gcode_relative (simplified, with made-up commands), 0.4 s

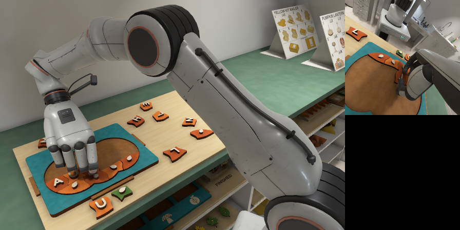R 591 -19 831, -4 2 -100, -88 48 4, 11, tips 24 44 155, 25 90 156, 9 62 102, -14 59 89, -30 56 84. Base. Camera 110 336 1313, 43 -75 -50, -87 -49 -3

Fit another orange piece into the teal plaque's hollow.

G91 G1 X0.3 Y0.9 Z2.1 A0.0 B0.0 C0.0 S10.6
M100 (middle) -1.0 -0.2 0.9
M100 (ring) -0.2 -1.2 3.7
